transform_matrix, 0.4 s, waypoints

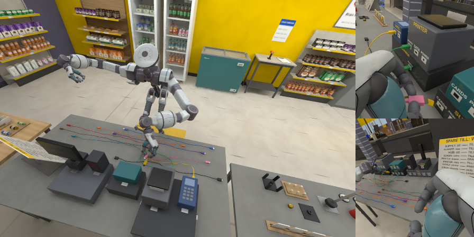R 445 -520 344, -20 74 -65, 96 26 0, 8, tips 24 38 133, 26 78 136, 9 55 93. L 928 278 118, 59 -15 -79, -26 -97 0, 3, tips 24 -40 134, 27 -72 136, 9 -56 79. Base. Camera 1443 535 1013, -74 -10 -67, -20 98 9
right matrix: -0.167 0.964 -0.205 0.445 0.624 0.264 0.736 -0.520 0.764 -0.005 -0.646 0.344; gripper: 0.008; thumb: 0.024 0.038 0.133; index: 0.026 0.078 0.136; middle: 0.009 0.055 0.093
left matrix: 0.763 -0.258 0.592 0.928 -0.207 -0.966 -0.154 0.278 0.612 -0.005 -0.791 0.118; gripper: 0.003; thumb: 0.024 -0.040 0.134; index: 0.027 -0.072 0.136; middle: 0.009 -0.056 0.079
base: 0.000 0.000 0.000

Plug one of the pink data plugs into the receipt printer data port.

right matrix: -0.167 0.964 -0.205 0.445 0.624 0.265 0.735 -0.520 0.763 -0.005 -0.646 0.344
left matrix: 0.813 0.004 0.582 0.939 -0.019 -0.999 0.033 0.382 0.582 -0.038 -0.812 0.127; gripper: 0.000; thumb: 0.027 -0.066 0.120; index: 0.032 -0.048 0.121
